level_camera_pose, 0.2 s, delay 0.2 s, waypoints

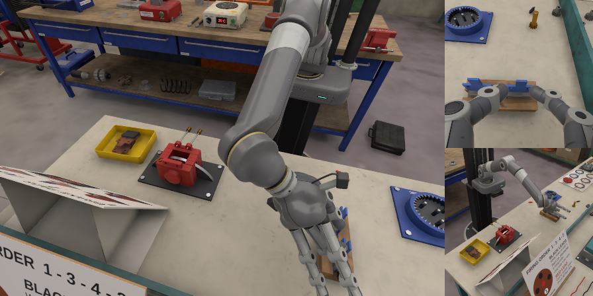R 242 477 211, 72 65 -24, -29 -3 -96, 29, tips 0 -27 176, 30 125 157, 0 25 178, -30 122 159. Base. Camera 610, 0 72 70, 100 0 0
R560619303572565476471497404029t500500500i500500500m500500500r500500500 B500500500

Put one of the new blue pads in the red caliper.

R562621302572566476471497404030r500503497
